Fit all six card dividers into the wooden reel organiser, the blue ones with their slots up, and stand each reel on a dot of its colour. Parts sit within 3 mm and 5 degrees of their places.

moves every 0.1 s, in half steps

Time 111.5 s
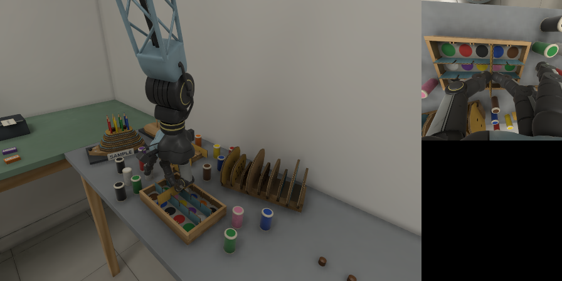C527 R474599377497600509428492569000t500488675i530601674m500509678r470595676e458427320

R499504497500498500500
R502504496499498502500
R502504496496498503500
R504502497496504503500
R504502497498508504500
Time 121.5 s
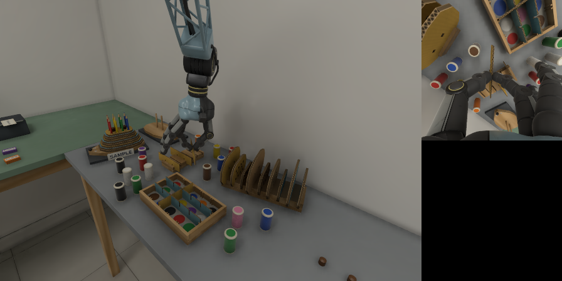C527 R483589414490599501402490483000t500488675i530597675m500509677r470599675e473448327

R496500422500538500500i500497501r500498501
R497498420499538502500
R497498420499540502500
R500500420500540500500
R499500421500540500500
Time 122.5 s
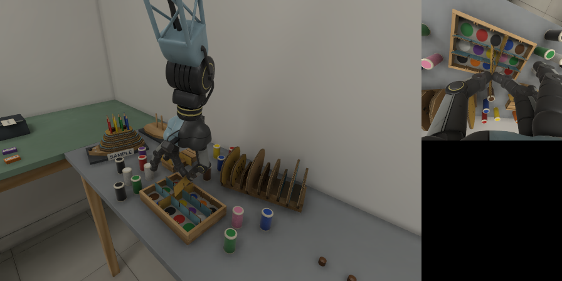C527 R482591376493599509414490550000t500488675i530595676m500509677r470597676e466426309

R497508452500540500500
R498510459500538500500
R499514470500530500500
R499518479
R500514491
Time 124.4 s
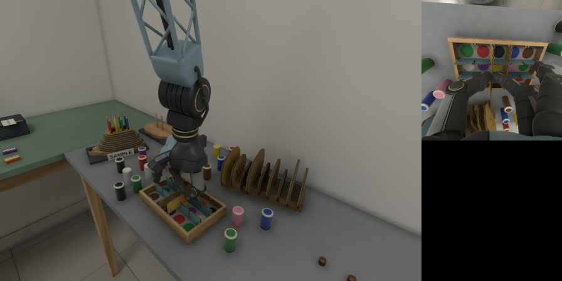C527 R482599368496599510428490569000t500488675i530595676m500509677r470597676e465427312

R496502503
R496500504
R496500504
R497502501
R501504498499498502500
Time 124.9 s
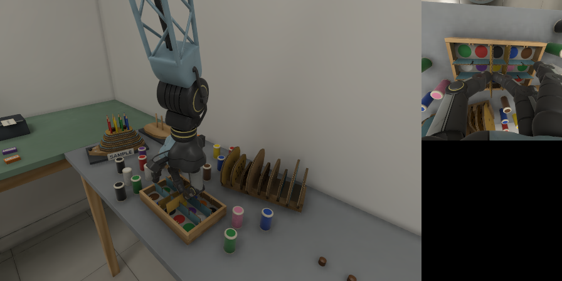C527 R481600369496599510428490569000t500488675i530595676m500509677r470597676e465427313

R502504496496496503500
R504504497496498503500
R504502497496504503500
R504502496499510502500
R503502499499504502500
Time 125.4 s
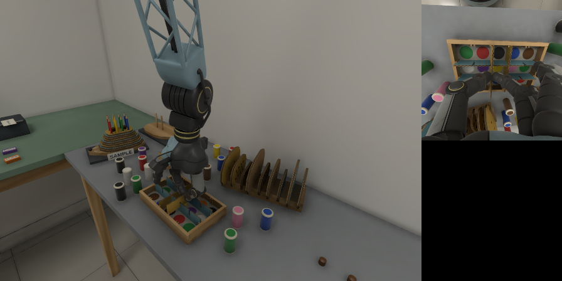C527 R482600368494599508430490571000t500488675i530595676m500509677r470597676e466429312

R499502502499498502500
R498502504497492501500
R498502504497494501500
R499502502499498502500
R503502499499504502500
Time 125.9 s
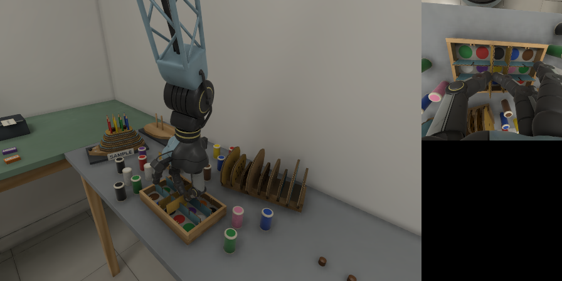C527 R482601369492599507428490569000t500488675i530595676m500509677r470597676e467430313

R503502499
hold
hold
hold
R500506500498500499500
R499510502495500497500
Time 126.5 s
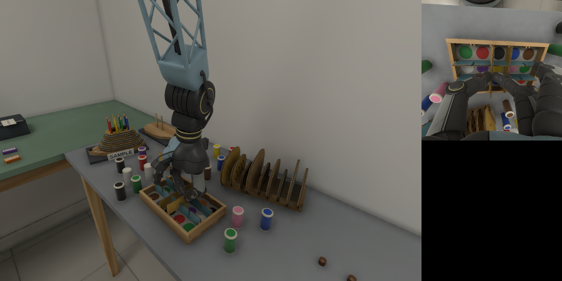C527 R482601369492600506429490570000t500488675i530595676m500509677r470597676e467430313

R498514504
R499514502
R500516500
R500514500
R500508500
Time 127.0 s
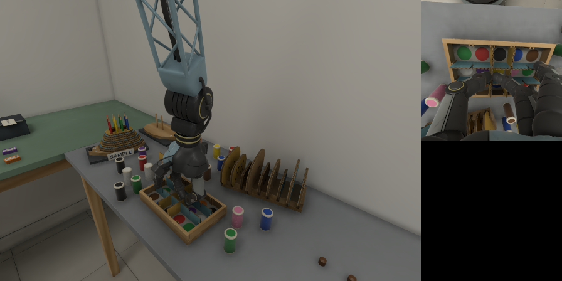C527 R482605369493600504429492570000t500488675i530595676m500509677r470597676e467433317

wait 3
Rt500504498m500493497
Rt500501500m500499500
Rt500499500m500501500
hold
Rt500499500m500501500
Rt500499500m500501500
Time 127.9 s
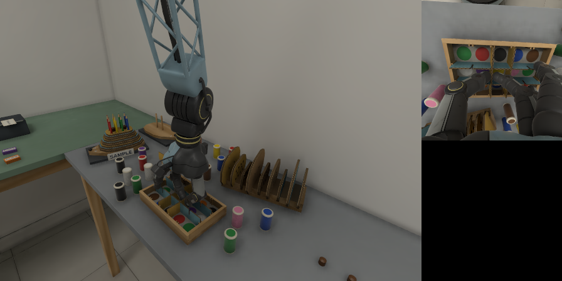C527 R482605369493600504429492570001t500486676i530595676m500511678r470597676e467433317

Rt500495500i500502499m500505500r500502499
Rt500493500i500512493m500506500r500514492
Ri500522487r500520487
Rt500497500i500528481r500520487
R500490500i500518488r500513490
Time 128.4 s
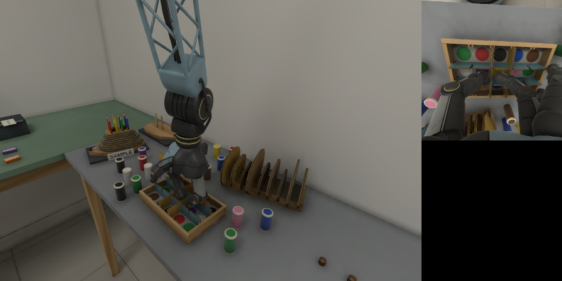C527 R482605369493600504429492570014t500480676i530619661m500517678r470617663e467433317

R500472500i500509493r500509493
R498460504500508500500
R495458511500522500500r500503497
R488464523500534500500r500501499
R485468535500540500500r500501499
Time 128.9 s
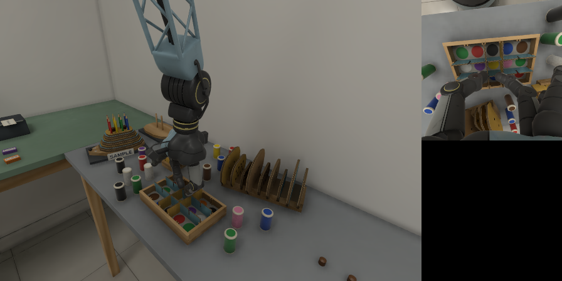C527 R481597371494600505439492579014t500480676i530624657m500517678r470622660e462427316

R482474545502540501500r500504496
R478480554502540501500r500504497
R478486558500540500500
R473488563500540500500r500502498
R474492561501538498500
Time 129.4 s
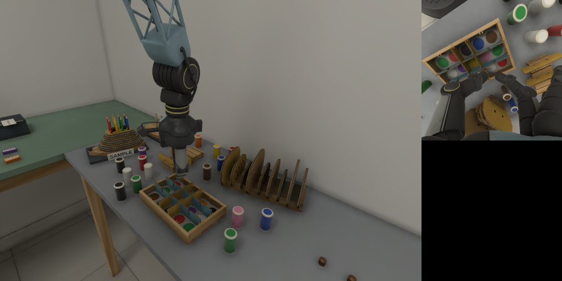C527 R475592385496600507470492595014t500480676i530624657m500517678r470625657e451425324

R476494562501538498500
R476498562501540498500
R475500563502540501500
R474500561502538501500
R476500562501538498500
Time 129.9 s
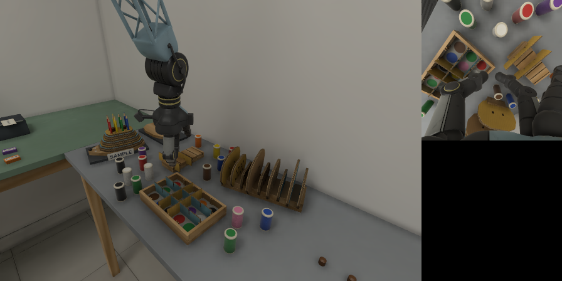C527 R469592402499600508508492599014t500480676i530624657m500517678r470625657e440428335

R474504561501540498500
R474506561501540498500
R479508556501540498500
R479510552501538498500
R479512547501538498500
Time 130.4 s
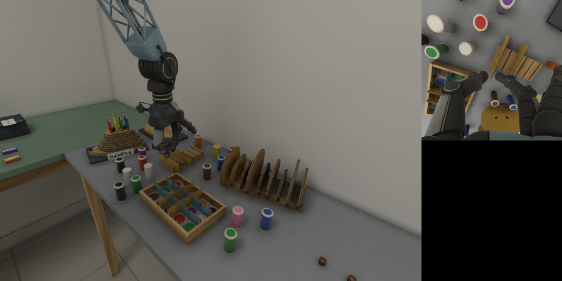C527 R463594417503600508542491590014t500480676i530624657m500517678r470625657e427433347

R482514540501538498500
R488516532501538498500
R490520524501538498500
R494522517501530498500
R496522509
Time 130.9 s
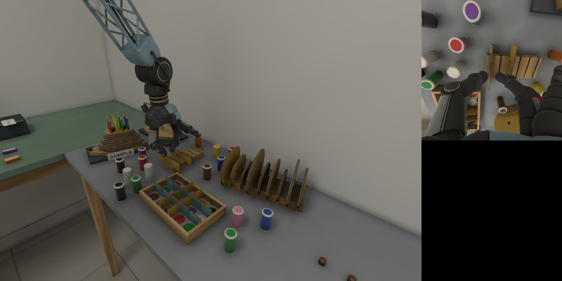C527 R460599423507600506567491574014t500480676i530624657m500517678r470625657e417440355

R498516504500504500500
R502508501
hold
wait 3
Rt500503500m500497500
Rt500502499i500499501m500497499r500499501
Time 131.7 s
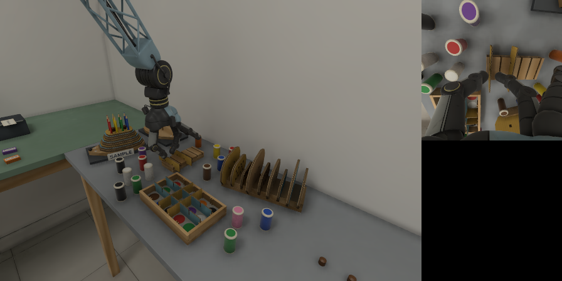C527 R460600424506600506567491573012t500481676i530624657m500516678r470625657e417442356

Rt500501500i500500499m500499500
Rm500499500
Rt500503499i500498501m500494498r500497502
Rt500500501i500501499m500500501r500500499
Rt500501500i500501500m500499500r500501499
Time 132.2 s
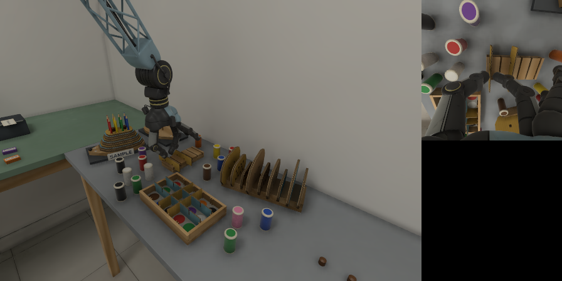C527 R460600424506600506567491573007t500483675i530623657m500513677r470623658e417442356

Rt500504499i500499501m500494498r500498502
R499506497t500501500i500501500m500499500r500501499
R500518496m500502501
R500526496i500501499
R501526498m500503501
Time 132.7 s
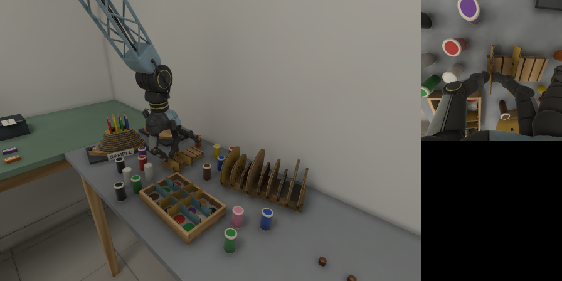C527 R460603423506600506567491573006t500484675i530625657m500513678r470624657e418443357

R500516500
R500506500
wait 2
Rt500503500m500497500
Rt500504500m500495500
hold
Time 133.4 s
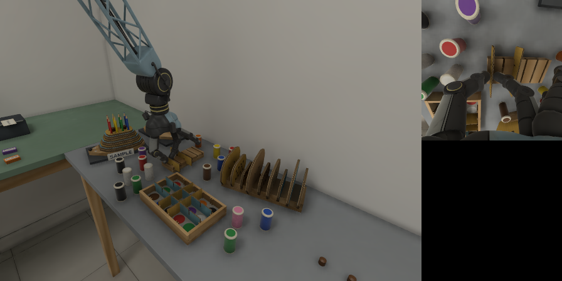C527 R460605423506600506567491573005t500485676i530624657m500513678r470624657e418445358

Rt500504500m500495500
R500490500t500501500m500497499
R500472500t500504498i500496503m500492496r500498502
R503450495t500507496i500493506m500487493r500495504e487466480
R507432486t500509496i500492506m500486493r500492506e487454469
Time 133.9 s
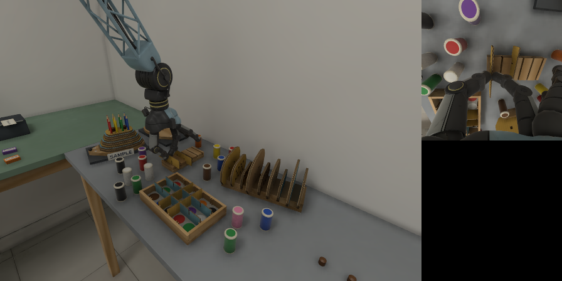C527 R460600423507600507567491573000t500487675i530621659m500509678r470622658e417441356

R515428465i500492506r500492506e496444458
R529434438i500492506r500492506e511438447
R537452422500494500500i500492505r500492505e525444445
R537474422500484500500i500492505r500492505e534458450
R534492432498472499500i500492505r500493505
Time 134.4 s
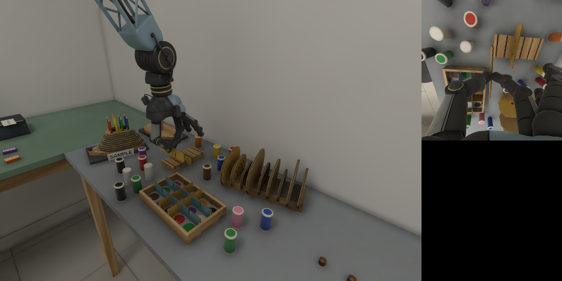C527 R467587408507599508564490576000t500488675i530609668m500509677r470610667e420427344

R527498442497464501500i500493504r500495504
R525500445498460499500i500493504r500494504
R526498448498460499500i500493504r500492504
R524500447498460499500i500494503r500492504
R525500450498460499500i500494503r500493504
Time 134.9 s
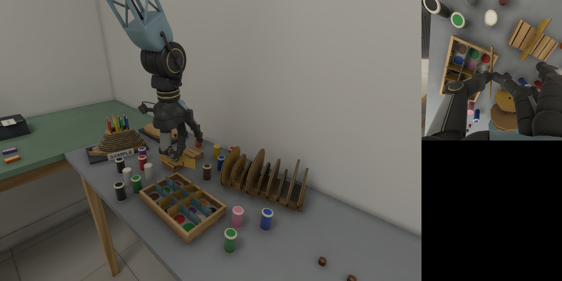C527 R473586395505600508534490593000t500488675i530599674m500509677r470600673e432423333

R526500448498460499500
R524500447498460499500
R524500447500460500500
R524500447500460500500
R526500448500460500500
